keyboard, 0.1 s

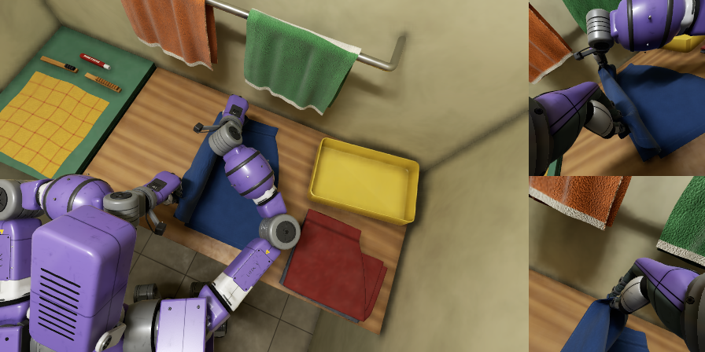R -66 827 520, -12 90 42, 36 -36 86, 0, tips 15 37 125, 22 51 126, 2 49 125, -13 47 121. L -212 802 215, 0 100 -1, -42 -1 -91, 0, tips 16 -36 125, 22 -51 126, 7 -52 126, -12 -47 122. Base. Camera 987, 5 94 33, 100 -5 0

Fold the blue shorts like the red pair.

L> x1 B -6 -16 0.8
